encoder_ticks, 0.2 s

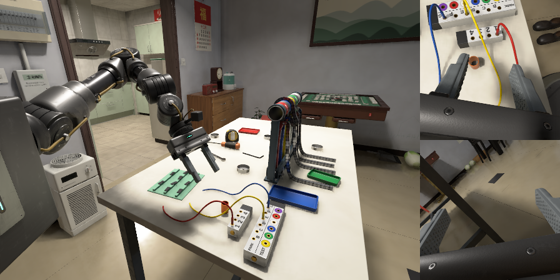R joints 11 7 43 33 -75 6 159, 521 -266 463, 85 52 -7, 46 -80 -38, 110. L joints -22 113 19 139 -30 -4 -82, 461 311 889, 51 -44 -74, -76 -64 -14, 53. Torso joints 550. Base. Camera 495 -185 1166, -4 94 -35, 100 3 -2
2176,2125,2539,2427,1199,2112,3857,110,1800,3337,2261,3625,1707,2001,1114,53,550,0,0,2048

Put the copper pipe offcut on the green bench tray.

2177,2126,2538,2424,1199,2114,3856,110,1754,3342,2264,3630,1737,1919,1192,53,550,0,0,2048
